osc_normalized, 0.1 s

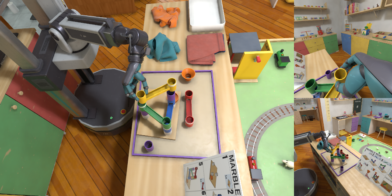R 472 -437 981, 40 -54 -75, -81 -59 -1, 31, tips 15 22 122, 24 68 123, 6 69 123, -8 28 65, -17 31 56. Base. Camera 607 -832 1662, -13 48 -87, 99 3 -14

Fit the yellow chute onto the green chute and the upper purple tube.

[-0.012, -0.002, -0.016, -0.002, -0.005, -0.012, 0.65, 0.000, 0.000, 0.000, 0.000, 0.000, 0.000, 0.000, 0.000, 0.000, 0.000, 0.000, 0.000, 0.000, 0.000, 0.000, 0.000, 0.000, 0.000]
